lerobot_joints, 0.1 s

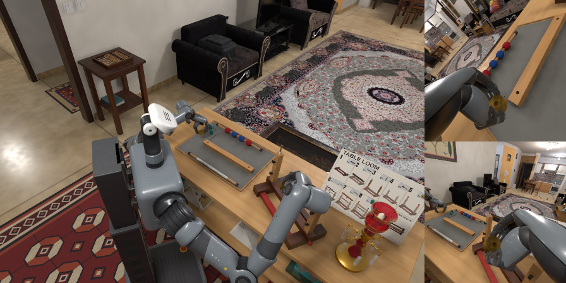R joints 38 48 12 110 100 -98 16, 514 -204 382, -23 48 -84, 74 65 17, 31, tips 17 23 123, 26 71 124, 6 70 124, -14 43 56. L joints -25 43 34 121 57 -74 -5, 396 540 101, 0 0 -100, -100 -3 0, 31, tips 17 -23 123, 26 -71 124, 6 -71 124, -13 -42 57. Torso joints 570. Base. Camera 3 -766 1223, 25 70 -66, 95 -32 2
{"right_j1.pos": 38.0, "right_j2.pos": 47.8, "right_j3.pos": 11.7, "right_j4.pos": 110.4, "right_j5.pos": 100.2, "right_j6.pos": -98.0, "right_j7.pos": 16.3, "right_grip.pos": 32, "right_thumb_x.pos": 16.8, "right_thumb_y.pos": 23.2, "right_thumb_z.pos": 123.1, "right_index_x.pos": 25.7, "right_index_y.pos": 70.7, "right_index_z.pos": 124.3, "right_middle_x.pos": 5.6, "right_middle_y.pos": 70.2, "right_middle_z.pos": 123.9, "right_ring_x.pos": -13.6, "right_ring_y.pos": 43.2, "right_ring_z.pos": 55.9, "left_j1.pos": -24.7, "left_j2.pos": 42.8, "left_j3.pos": 34.1, "left_j4.pos": 120.5, "left_j5.pos": 57.3, "left_j6.pos": -73.9, "left_j7.pos": -5.4, "left_grip.pos": 33, "left_thumb_x.pos": 16.5, "left_thumb_y.pos": -23.2, "left_thumb_z.pos": 123.1, "left_index_x.pos": 25.7, "left_index_y.pos": -70.8, "left_index_z.pos": 124.3, "left_middle_x.pos": 5.6, "left_middle_y.pos": -71.3, "left_middle_z.pos": 124.0, "left_ring_x.pos": -13.5, "left_ring_y.pos": -42.1, "left_ring_z.pos": 57.1, "t1.pos": 570.4, "forward.pos": 0.0, "left.pos": 0.0, "turn_left.pos": 0.0}

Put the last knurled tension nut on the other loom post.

{"right_j1.pos": 46.5, "right_j2.pos": 48.1, "right_j3.pos": 4.3, "right_j4.pos": 102.3, "right_j5.pos": 96.4, "right_j6.pos": -99.2, "right_j7.pos": 6.7, "right_grip.pos": 16, "right_thumb_x.pos": 20.5, "right_thumb_y.pos": 50.3, "right_thumb_z.pos": 115.0, "right_index_x.pos": 24.7, "right_index_y.pos": 55.9, "right_index_z.pos": 120.3, "right_middle_x.pos": 5.6, "right_middle_y.pos": 57.8, "right_middle_z.pos": 119.7, "right_ring_x.pos": -13.5, "right_ring_y.pos": 43.2, "right_ring_z.pos": 55.9, "left_j1.pos": -21.8, "left_j2.pos": 45.4, "left_j3.pos": 32.0, "left_j4.pos": 125.8, "left_j5.pos": 55.7, "left_j6.pos": -77.9, "left_j7.pos": 2.9, "left_grip.pos": 17, "left_thumb_x.pos": 20.0, "left_thumb_y.pos": -49.6, "left_thumb_z.pos": 114.9, "left_index_x.pos": 24.8, "left_index_y.pos": -55.7, "left_index_z.pos": 120.4, "left_middle_x.pos": 5.6, "left_middle_y.pos": -58.1, "left_middle_z.pos": 119.7, "left_ring_x.pos": -13.3, "left_ring_y.pos": -41.3, "left_ring_z.pos": 57.6, "t1.pos": 570.5, "forward.pos": 0.0, "left.pos": 0.0, "turn_left.pos": 0.0}
